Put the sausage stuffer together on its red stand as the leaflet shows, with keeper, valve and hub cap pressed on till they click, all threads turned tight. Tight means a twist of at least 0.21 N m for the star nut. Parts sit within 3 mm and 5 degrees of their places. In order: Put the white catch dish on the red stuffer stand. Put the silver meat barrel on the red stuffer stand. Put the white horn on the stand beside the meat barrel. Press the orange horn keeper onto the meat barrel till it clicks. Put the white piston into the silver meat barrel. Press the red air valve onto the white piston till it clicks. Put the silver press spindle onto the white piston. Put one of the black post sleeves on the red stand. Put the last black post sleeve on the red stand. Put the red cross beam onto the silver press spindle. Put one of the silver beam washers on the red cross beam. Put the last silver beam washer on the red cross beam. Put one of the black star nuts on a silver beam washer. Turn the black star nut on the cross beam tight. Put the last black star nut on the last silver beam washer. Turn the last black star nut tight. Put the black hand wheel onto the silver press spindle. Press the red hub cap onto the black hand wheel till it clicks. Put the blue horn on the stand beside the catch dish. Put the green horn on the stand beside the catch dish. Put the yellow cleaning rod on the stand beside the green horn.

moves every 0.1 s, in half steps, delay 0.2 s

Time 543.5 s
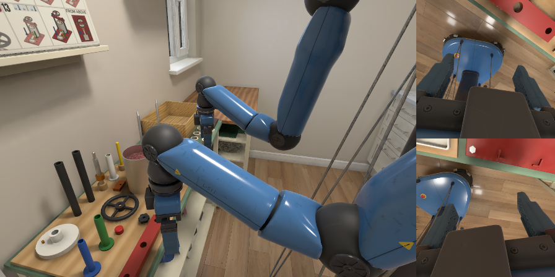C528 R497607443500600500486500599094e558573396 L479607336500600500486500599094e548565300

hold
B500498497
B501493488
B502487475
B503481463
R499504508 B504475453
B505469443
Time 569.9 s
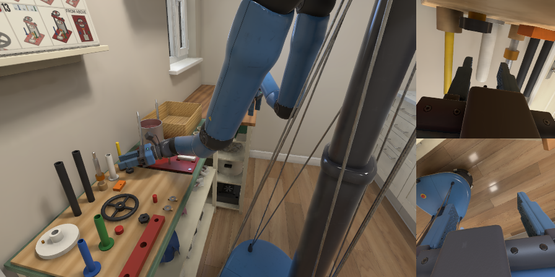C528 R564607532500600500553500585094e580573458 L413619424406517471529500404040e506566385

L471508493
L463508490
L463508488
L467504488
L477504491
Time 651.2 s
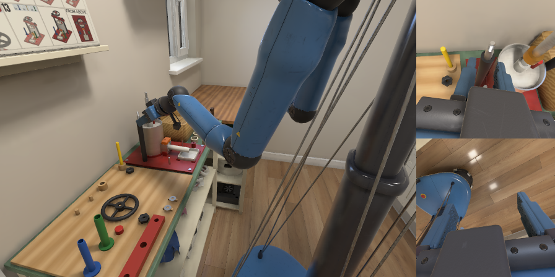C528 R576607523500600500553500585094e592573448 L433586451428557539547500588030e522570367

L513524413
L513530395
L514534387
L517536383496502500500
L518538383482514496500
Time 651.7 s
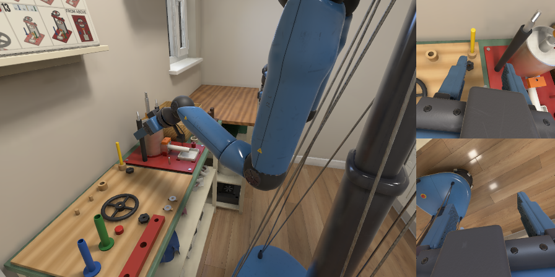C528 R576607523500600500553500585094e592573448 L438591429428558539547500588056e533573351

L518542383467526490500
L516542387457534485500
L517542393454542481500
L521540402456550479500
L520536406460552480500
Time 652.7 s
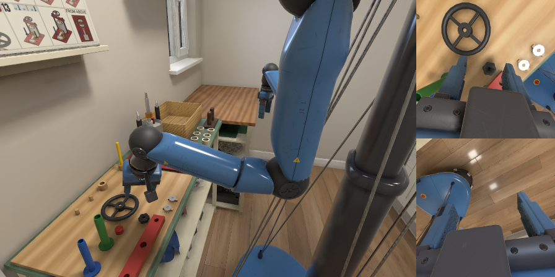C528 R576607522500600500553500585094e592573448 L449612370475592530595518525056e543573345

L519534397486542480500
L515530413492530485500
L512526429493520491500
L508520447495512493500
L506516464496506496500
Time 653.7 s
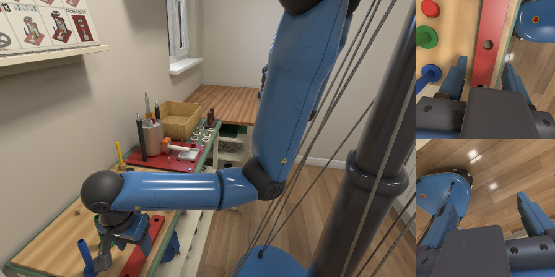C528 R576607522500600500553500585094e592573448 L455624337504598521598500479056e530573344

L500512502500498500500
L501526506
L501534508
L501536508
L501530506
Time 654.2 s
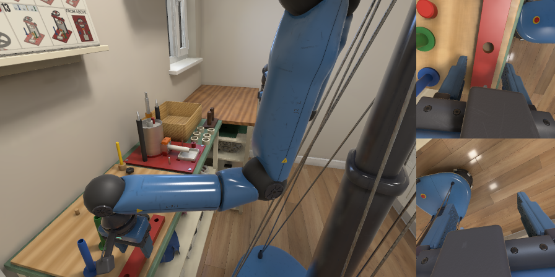C528 R576607522500600500553500585094e592573448 L455628338504598521598500480056e530573344

L502522504
L502512502
L502502500500500500460
L500498500500500500460
L500500500500500500460
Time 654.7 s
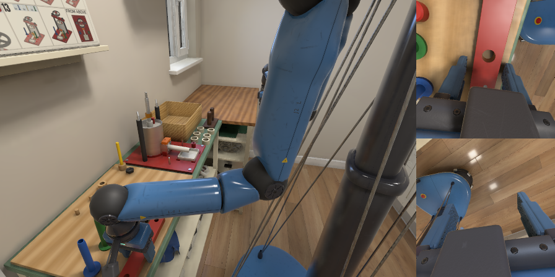C528 R576607522500600500553500585094e592573448 L455634339504598520598500480056e531573344

L500500500500500500460
L500500500500500500462
hold
L500496500
L500478500
L500458504500500502500
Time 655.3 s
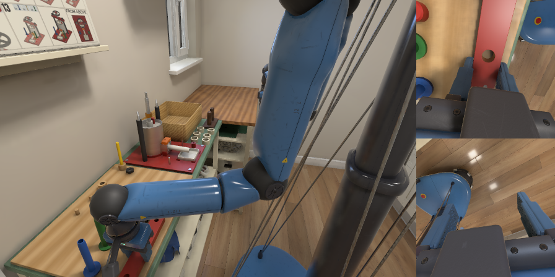C528 R576607522500600500553500585094e592573448 L455634339504598520598500480038e531573344

L496446520499498506500
L490438537501498512500
L484430559502498518500
L479426580503498525500
L478426594507498529500
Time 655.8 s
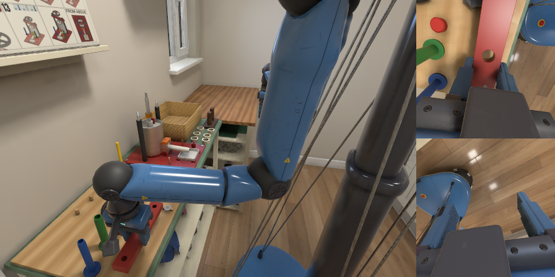C528 R576607522500600500553500585094e592573448 L453622345497598520598507481038e533573345

L475426600511498531500
L475428606517500530500
L474428608521500528500
L474428608523500527500
L476430610524502523500
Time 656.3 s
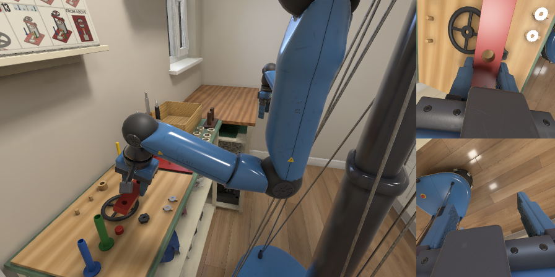C528 R576607522500600500553500585094e592573448 L447602372471592528593534484038e539574345

L476430612525504515500
L476430612525504509500
L478434612522504504500
L480436611518506500500
L482436611513506493500
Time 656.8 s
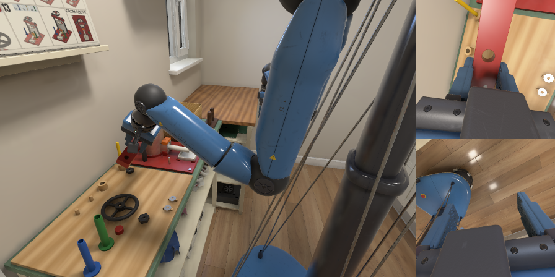C528 R576607522500600500553500585094e592573448 L441584402459579546586550492038e533573347

L482438611507506487500
L482442611500506482500
L482446609494506479500
L485448607486504476500
L487450607480504476500
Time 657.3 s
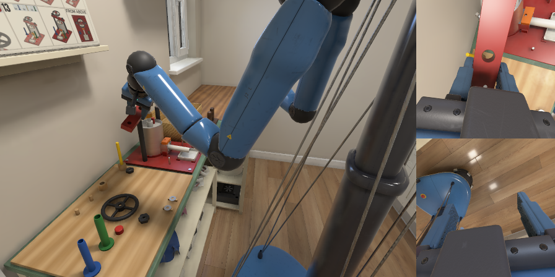C528 R576607522500600500553500585094e592573448 L436569433471580552591540490038e511568363

L487456601476506475500
L488464589474504475500
L490474575476502477500
L491484561478502482500
L493494544482502484500
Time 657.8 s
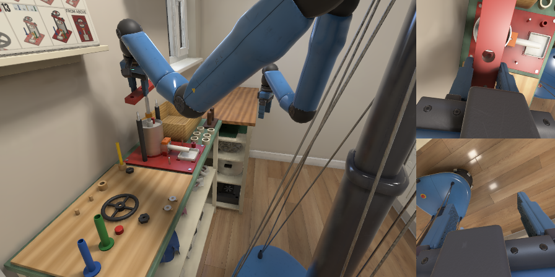C528 R576607523500600500553500585094e592573448 L432558460493594533597514480038e489545390

L497498530487502489500
L499500514495502493500
hold
hold
hold
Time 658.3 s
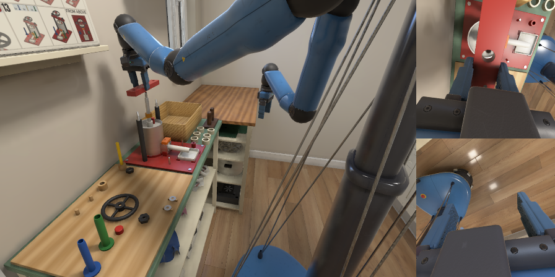C528 R576607523500600500553500585094e592573448 L431558470505598520597500478038e482525403

hold
hold
L502500500
L502504500
L502506502502500500500
L504506502
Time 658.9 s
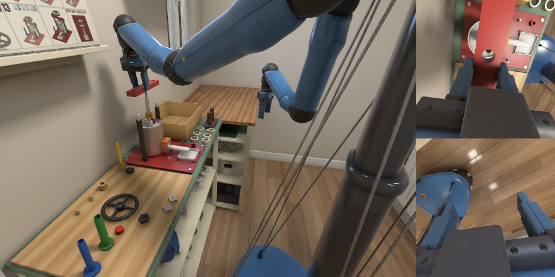C528 R576607523500600500553500585094e592573448 L431558469505598520597500478038e482525403

L504508500502500500500
L502508500
L500506500
L500506500
L502508498
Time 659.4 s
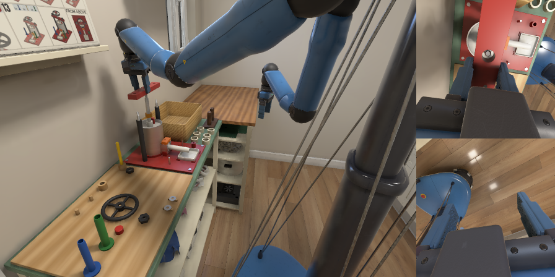C528 R576607523500600500553500585094e592573448 L431561470505598521597500478038e482527403

L502508498
L500506498
L500506500
L502508500
L502508500
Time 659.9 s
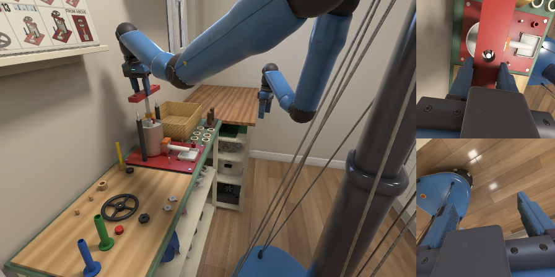C528 R576607523500600500553500585094e592573448 L431564470505598521597500478038e483528402

L502508498
L500508498
L500508498
L500506498
L502506500
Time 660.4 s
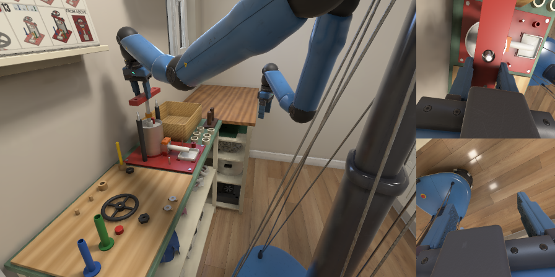C528 R576607523500600500553500585094e592573448 L431567470505598521597500478038e483529402

L502508500
L502508500
L500508498
L500506498
L500506498
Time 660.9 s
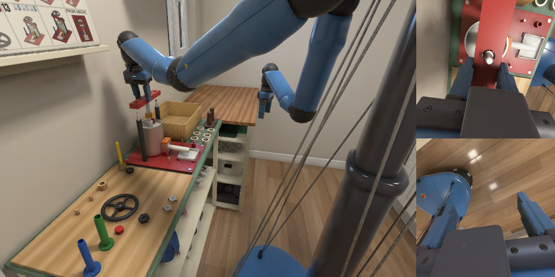C528 R576607523500600500553500585094e592573448 L431571470505598521597500478038e484529402

L502508498
L502508498
L500508498
L500508500
L502508500
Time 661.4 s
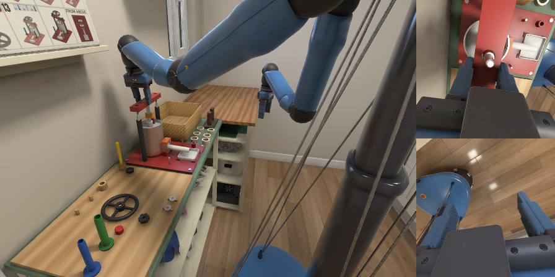C528 R576607523500600500553500585094e592573448 L431574470505598521597500478038e484530401

L502506498
L500508498
L500508498
L502506498
L502506500
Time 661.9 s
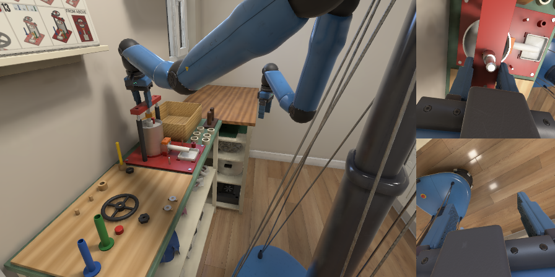C528 R576607523500600500553500585094e592573448 L431577470505598521597500478038e484531401

L500506500
L500506500
L500508498
L502508498
L500508500
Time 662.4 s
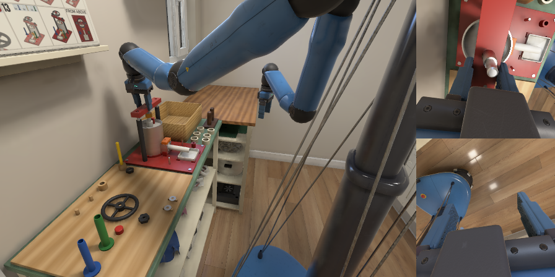C528 R576607523500600500553500585094e592573448 L431580470505598521597500478038e484532400

L500508500
L500508500
L500508500
L500508500
L500504500
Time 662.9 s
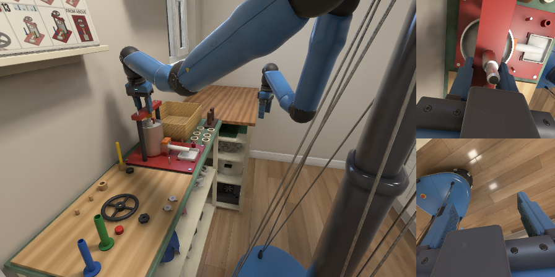C528 R576607523500600500553500585094e592573448 L432583470505598521597500477038e485532400

L500502500
hold
hold
L500498500
hold
hold
